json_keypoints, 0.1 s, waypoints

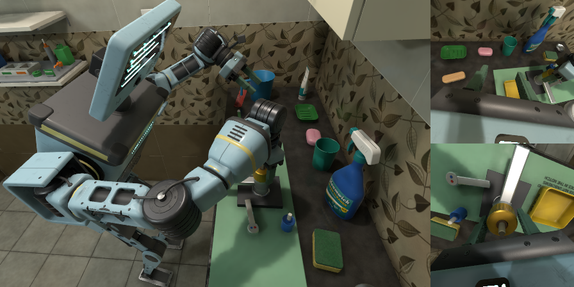R 571 -36 113, 0 0 -100, -60 80 0, 62. L 517 222 260, 77 -16 -61, -20 -98 0, 60. Base. Camera 572 -519 662, -21 72 -67, 97 22 -7
{"right": {"points": [571.4, -36.5, 232.9, 595.8, -69.1, 112.8, 546.3, -3.8, 113.0]}, "left": {"points": [424.5, 241.4, 333.8, 509.1, 182.9, 260.1, 525.3, 261.5, 260.0]}, "base": [0.0, 0.0, 0.000]}

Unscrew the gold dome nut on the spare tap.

{"right": {"points": [570.8, -36.6, 232.7, 577.8, -76.7, 112.7, 563.1, 3.9, 112.8]}, "left": {"points": [424.2, 240.9, 333.8, 509.2, 183.1, 260.0, 524.7, 261.9, 259.9]}, "base": [0.2, 0.0, 0.000]}
